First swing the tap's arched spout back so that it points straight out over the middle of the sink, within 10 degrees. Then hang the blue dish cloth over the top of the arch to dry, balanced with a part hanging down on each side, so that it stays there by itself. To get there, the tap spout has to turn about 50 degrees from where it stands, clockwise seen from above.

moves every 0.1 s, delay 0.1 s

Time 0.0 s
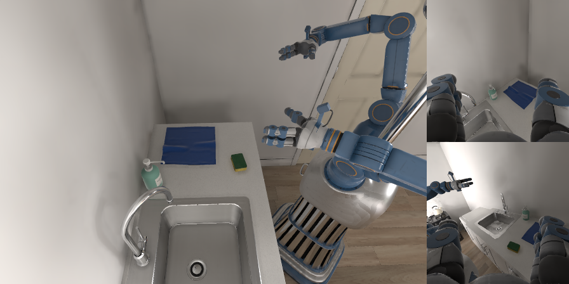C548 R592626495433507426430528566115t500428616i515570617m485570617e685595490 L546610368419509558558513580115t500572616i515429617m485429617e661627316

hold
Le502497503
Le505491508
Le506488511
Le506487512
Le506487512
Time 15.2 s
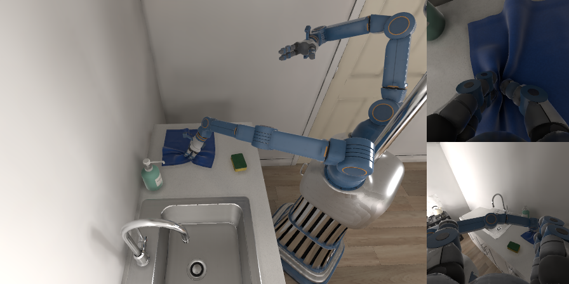C548 R592626495433507426430528566115t500428616i515570617m485570617e685595490 L466745454445582483499520598003t500515616i515491620m487487620e552675417

L500487497503500500500t500494499
L501471494506500501500t500493499m498505498
L503458491507500502500
L505453489507500502500t500498499i500498501
L505451489507500502500t500497498m500501499
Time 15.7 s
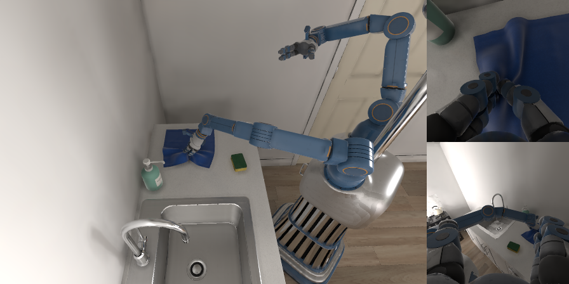C548 R592626495433507426430528566115t500428616i515570617m485570617e685595490 L466734452444582488499513599000t500510617i515493619m485490621e548661407

L505452488506500501500t500493496i500502499m500505498
L505451486505500501500t500489494i500505498m500507497
L506450484504500502500t500488492i500508496m501509495
L507449483503499502500
L507449482503499502500t500488493i500507496m502511494e512467475
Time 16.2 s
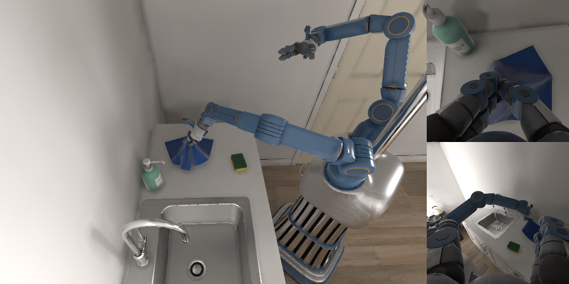C548 R592626495433507426430528566115t500428616i515570617m485570617e685595490 L469707445440580497499503600000t500507616i515495618m483491620e549637391

L507449480502500502500t500489494e514469475
L507450478500500502500
L508452479500499502500
L508456481500499502500
L506466485
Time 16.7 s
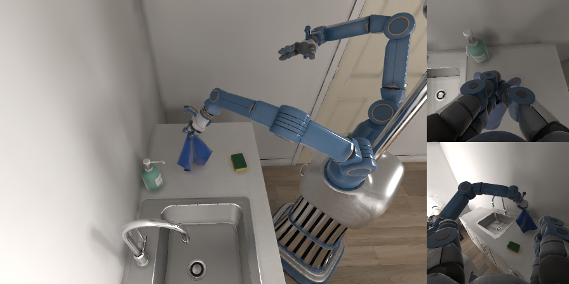C548 R592626495433507426430528566115t500428616i515570617m485570617e685595490 L473679434437577499498500600000t500504615i517495618m481491620e558619378

L503476490
L501488495500500500500
L500496498
hold
hold
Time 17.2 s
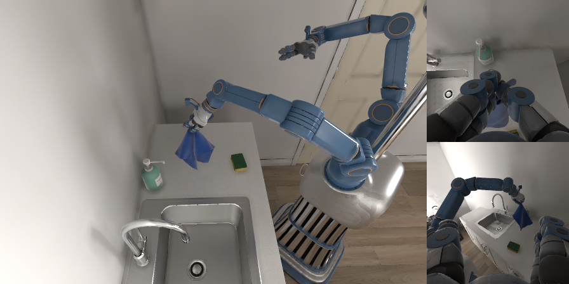C548 R592626495433507426430528566115t500428616i515570617m485570617e685595490 L475668429436577499498500600000t500503615i517495618m481491620e563613375

L501500499
hold
hold
hold
L498490487500501502500
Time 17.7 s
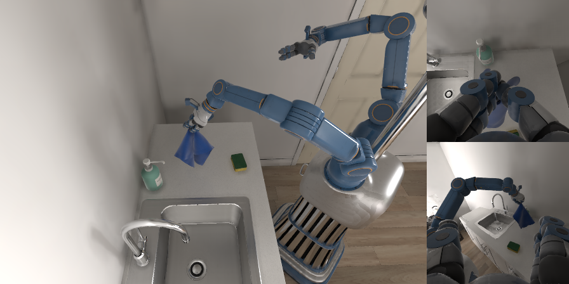C548 R592626495433507426430528566115t500428616i515570617m485570617e685595490 L475668429436577499498500600000t500503615i517496618m481491620e563613375

L495481474500501503500
L493474464500502503500
L492470458500502504500
L492468456501502504500
L492468457501503504500
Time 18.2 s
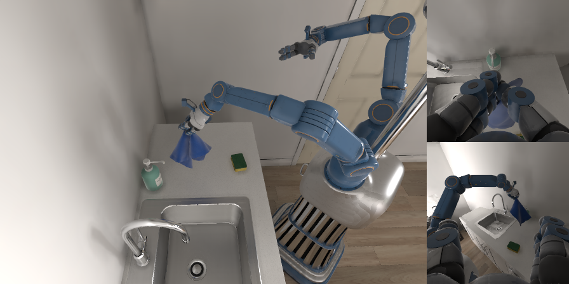C548 R592626495433507426430528566115t500428616i515570617m485570617e685595490 L472658414432573500500500600000t500503615i517496618m480491620e569608367

L491468457500503504500
L491469456500502504500
L492469456500502504500
L492469456500502504500
L492469456500502504500t500492495
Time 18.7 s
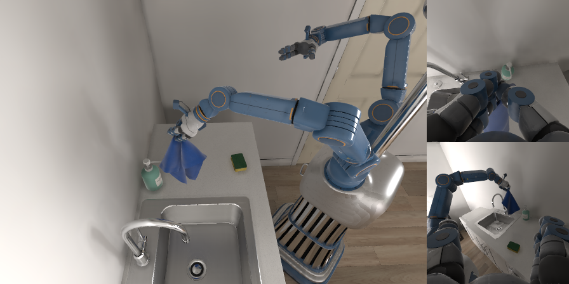C548 R592626495433507426430528566115t500428616i515570617m485570617e685595490 L467640390427568504505499600000t500503615i517496618m480492620e578602358

L491469456500502505500
L491470455500502505500
L492472454500502505500
L493476454500501506500
L493481455501501506500
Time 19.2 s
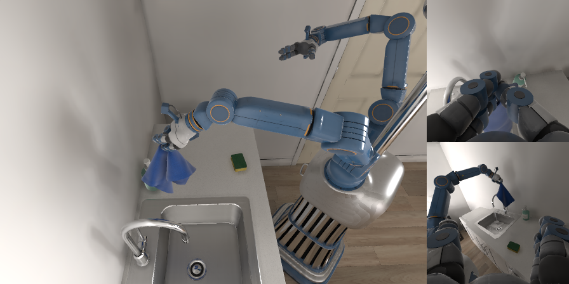C548 R592626495433507426430528566115t500428616i515570617m485570617e685595490 L462623365421561507509500600000t500502615i517495618m480492619e580604351

L494485459501500506500
L495489462500499506500
L496493463500499506500
L496495463500499507500
L496497463500499507500e499514482
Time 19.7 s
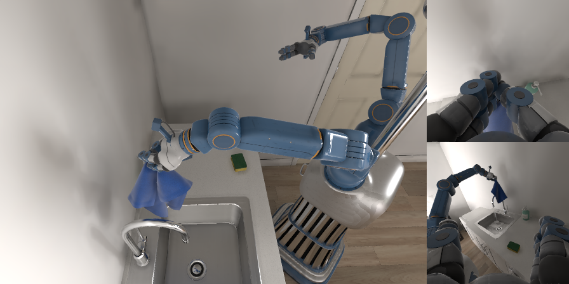C548 R592626495433507426430528566115t500428616i515570617m485570617e685595490 L459616342415552508509500600000t500502615i517495618m480492619e579610343

L497499462501498507500e499517480
L497500461501498508500
L497502463500498507500
L497506468500499505500
L497512474500500503500
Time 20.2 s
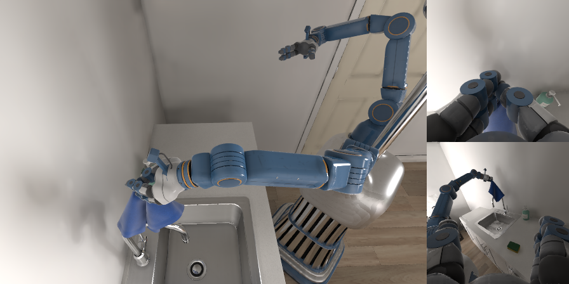C548 R592626495433507426430528566115t500428616i515570617m485570617e685595490 L457616321408540505506500600000t500502615i517495618m480493619e578618333

L498520484500501499500
L500526494500502496500
L500527500500503495500
L501528500501503495500
L501527498503502496500
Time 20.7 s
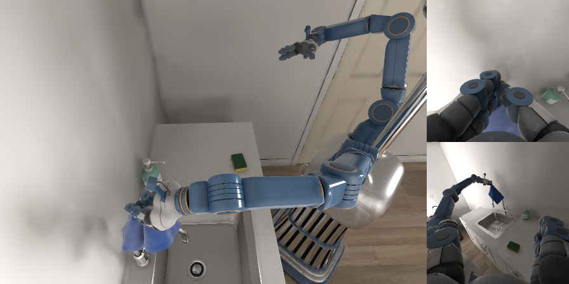C548 R592626495433507426430528566115t500428616i515570617m485570617e685595490 L456627314410542508509500600000t500502615i517495618m480493619e576626329

L501527495504501497500
L501526494505501498500
L502525492506501499500
L502523489507500501500
L502521488508500502500
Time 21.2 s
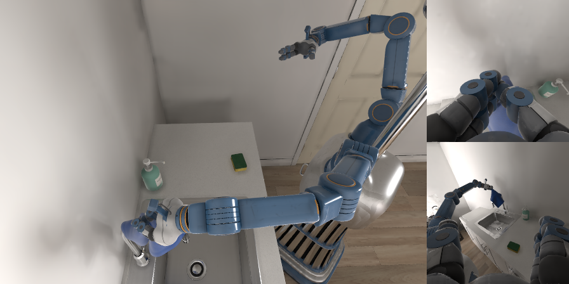C548 R592626495433507426430528566115t500428616i515570617m485570617e685595490 L456642311412546514511491599000t500502615i517495618m480493619e577633324

L502520487508500502500
L501519487507499502500e501522490
L501517487508499503500e501525490
L502517486509499504500e501524490
L502518486509499504500e501523492
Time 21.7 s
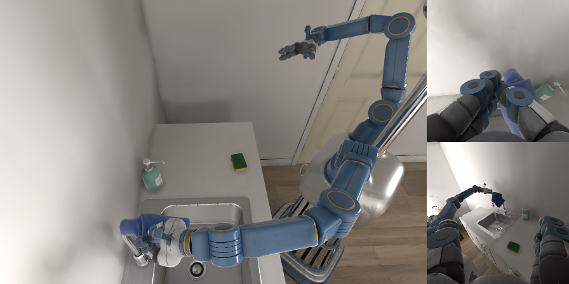C548 R592626495433507426430528566115t500428616i515570617m485570617e685595490 L457653304410539520511477597000t500502615i517495618m480493619e578644318

L501518488510500503500e498525496
L501520491511500503500e498527496
L500521494513499502500e498525497
L500522497514499501500
L500521501514500501500
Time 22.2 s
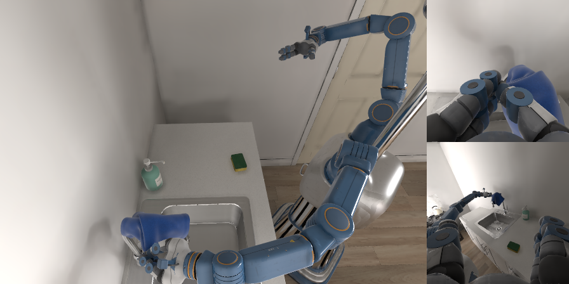C548 R592626495433507426430528566115t500428616i515570617m485570617e685595490 L457664298408530526512458590000t500502615i517496618m480493619e577658315

L501521504515500501500
L500520506515500500500
L500517505512501500500
L500512504509501500500
L500506502
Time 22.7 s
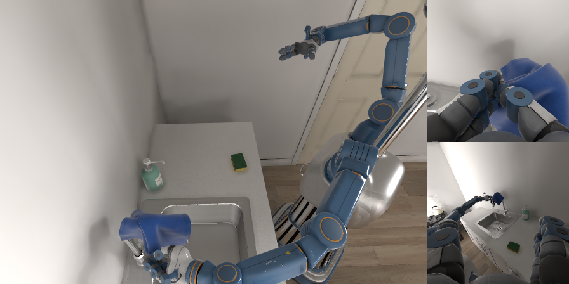C548 R592626495433507426430528566115t500428616i515570617m485570617e685595491 L457675300408521533512435575000t500502614i517496618m480493619e577669315

hold
L501500500
hold
L500500500
hold
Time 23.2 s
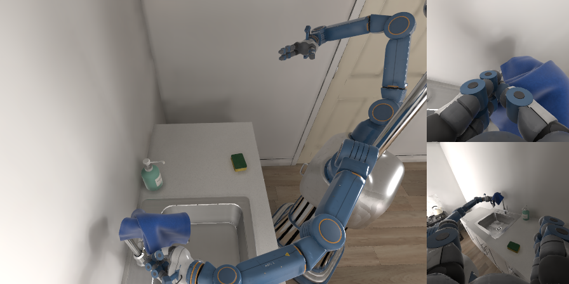C548 R592626495433507426430528566115t500428616i515570617m485570617e685595490 L457677301408520534512433573000t500502614i517496618m480494619e577670315

hold
hold
L500500500
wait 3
Lt500496497i498504498m505506497
L500501499t500506501i498494501m505496500
L500502498t500518502i498485500m505487499
Lt500522502i498483499m505484499
L500501498t500521501i498483499m503481499
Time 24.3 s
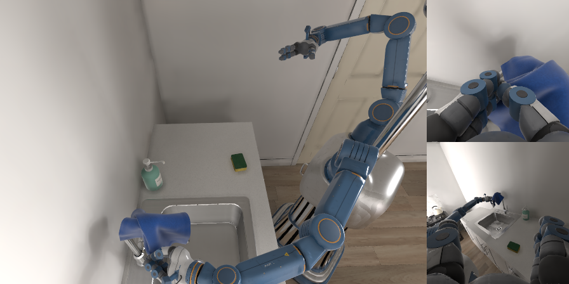C548 R592626495433507426430528566115t500428616i515570617m485570617e685595490 L457678301408520534512433573000t500506615i517493619m482492618e577671316

L500501498t500513500i499486500m501487500
L500501498t500508499i500490500
L501501497
L508499494t500502500e507505495
L515497490e513507490
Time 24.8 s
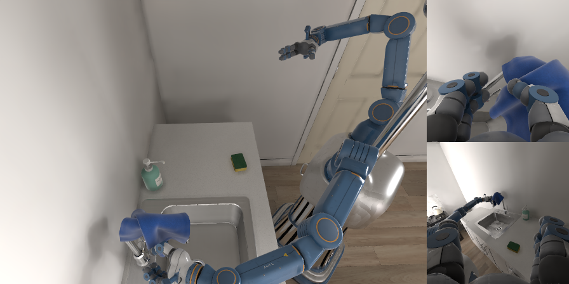C548 R592626495433507426430528566115t500428616i515570617m485570617e685595490 L457678300408520534512433573028t500526616i515476618m485475617e576671316

L518496487i500499500e516506490
L519496487e516502489
L520496489
L524496492
L534496494
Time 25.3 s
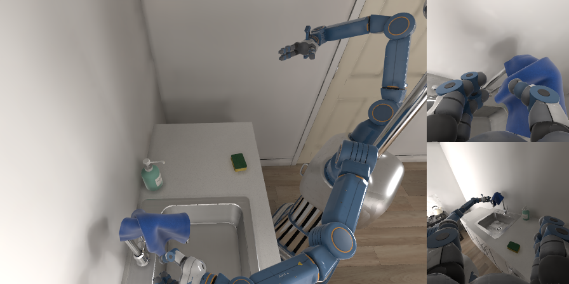C548 R592626495433507426430528566115t500428616i515570617m485570617e685595490 L467677293408520534512433573030t500527616i515475618m485475617e585673310

L543496496501500500500
L546495497e548509484
L544495498
L536497499e534512494
L526498500e519522500
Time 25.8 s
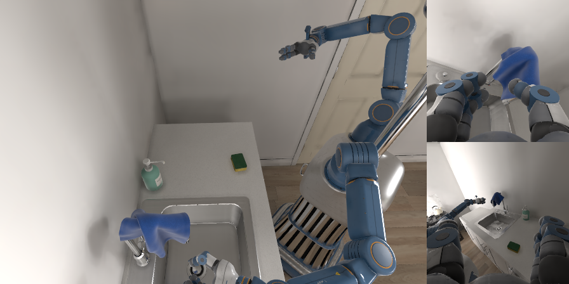C548 R592626495433507426430528566115t500428616i515570617m485570617e685595490 L489674291408520533512432573030t500527616i515474618m485475617e610676301

L513499499e507518502
L503500499
hold
hold
hold
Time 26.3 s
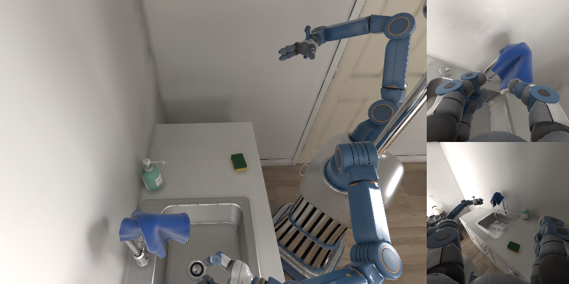C548 R592626495433507426430528566115t500428616i515570617m485570617e685595490 L496674291408520534512432572030t500527616i515474618m485475617e615682301

hold
hold
hold
hold
hold
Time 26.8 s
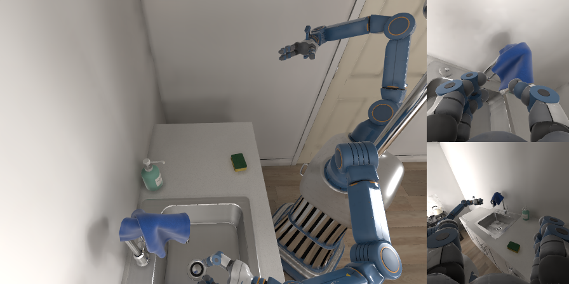C548 R592626495433507426430528566115t500428616i515570617m485570617e685595490 L496674291408520534512432572030t500527616i515474618m485475617e615682301

hold
hold
hold
hold
hold
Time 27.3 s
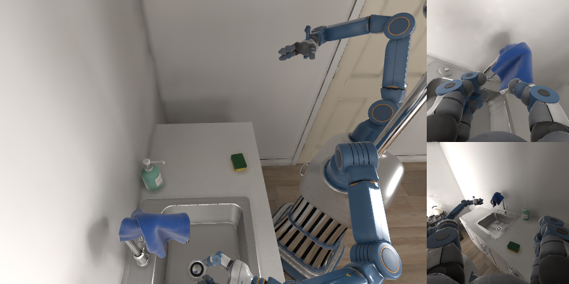C548 R592626495433507426430528566115t500428616i515570617m485570617e685595490 L496674291408520534512432572030t500527616i515474618m485475617e615682301

done
